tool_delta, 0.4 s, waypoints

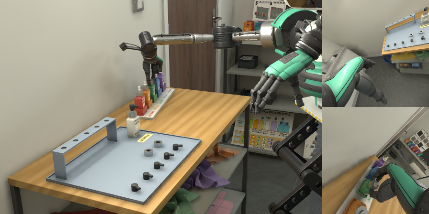R -64 530 1782, 0 100 1, 17 -1 99, 26, tips 15 24 124, 24 66 126, 6 65 125, -10 42 56, -22 42 51. L 272 362 981, 0 100 0, 99 0 16, 96, tips 15 12 123, 21 -106 124, 4 -106 125, -13 -107 122, -28 -104 102. Base. Camera 636, -1 34 94, 100 3 0

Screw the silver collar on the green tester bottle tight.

R500500500501500409513t500495500i500507500m500508500r500499504l500498503 L500500500 B500500500
